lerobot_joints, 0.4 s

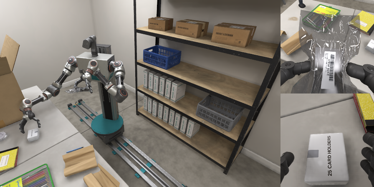R joints 44 21 -10 55 -112 61 -147, 801 -243 818, 60 58 -55, 69 -72 0, 104, tips 0 -61 145, 23 60 147, 0 60 147, -23 60 147. L joints 66 26 -44 136 33 -113 144, 588 150 1136, 84 -14 -53, -20 -98 -5, 46, tips 0 35 130, 23 -101 130, 0 -28 131, -23 -102 130. Torso joints 601. Base. Camera 1534 920 1803, -81 -24 -53, -28 96 -1
{"right_j1.pos": 43.5, "right_j2.pos": 21.0, "right_j3.pos": -10.4, "right_j4.pos": 55.0, "right_j5.pos": -112.2, "right_j6.pos": 60.7, "right_j7.pos": -147.0, "right_grip.pos": 82, "right_thumb_x.pos": 0.0, "right_thumb_y.pos": -61.1, "right_thumb_z.pos": 145.4, "right_index_x.pos": 23.0, "right_index_y.pos": 60.4, "right_index_z.pos": 147.0, "right_middle_x.pos": 0.0, "right_middle_y.pos": 60.4, "right_middle_z.pos": 147.0, "right_ring_x.pos": -23.0, "right_ring_y.pos": 60.4, "right_ring_z.pos": 147.0, "left_j1.pos": 66.3, "left_j2.pos": 26.4, "left_j3.pos": -44.3, "left_j4.pos": 136.5, "left_j5.pos": 33.2, "left_j6.pos": -113.2, "left_j7.pos": 143.9, "left_grip.pos": 36, "left_thumb_x.pos": 0.0, "left_thumb_y.pos": 35.0, "left_thumb_z.pos": 129.8, "left_index_x.pos": 23.0, "left_index_y.pos": -101.3, "left_index_z.pos": 130.4, "left_middle_x.pos": 0.0, "left_middle_y.pos": -28.4, "left_middle_z.pos": 130.9, "left_ring_x.pos": -23.0, "left_ring_y.pos": -101.6, "left_ring_z.pos": 130.2, "t1.pos": 601.2, "forward.pos": 0.0, "left.pos": 0.0, "turn_left.pos": 0.0}

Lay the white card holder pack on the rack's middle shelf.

{"right_j1.pos": 44.4, "right_j2.pos": 18.4, "right_j3.pos": -10.7, "right_j4.pos": 47.6, "right_j5.pos": -110.9, "right_j6.pos": 57.4, "right_j7.pos": -153.3, "right_grip.pos": 80, "right_thumb_x.pos": 0.0, "right_thumb_y.pos": -61.2, "right_thumb_z.pos": 145.4, "right_index_x.pos": 23.0, "right_index_y.pos": 59.2, "right_index_z.pos": 147.0, "right_middle_x.pos": 0.0, "right_middle_y.pos": 59.2, "right_middle_z.pos": 147.0, "right_ring_x.pos": -23.0, "right_ring_y.pos": 59.2, "right_ring_z.pos": 147.0, "left_j1.pos": 66.3, "left_j2.pos": 26.4, "left_j3.pos": -44.3, "left_j4.pos": 136.5, "left_j5.pos": 33.2, "left_j6.pos": -113.2, "left_j7.pos": 143.9, "left_grip.pos": 34, "left_thumb_x.pos": 0.0, "left_thumb_y.pos": 33.5, "left_thumb_z.pos": 129.6, "left_index_x.pos": 23.0, "left_index_y.pos": -101.1, "left_index_z.pos": 130.7, "left_middle_x.pos": 0.0, "left_middle_y.pos": -27.0, "left_middle_z.pos": 130.5, "left_ring_x.pos": -23.0, "left_ring_y.pos": -101.8, "left_ring_z.pos": 130.2, "t1.pos": 601.3, "forward.pos": 0.0, "left.pos": 0.0, "turn_left.pos": 0.0}
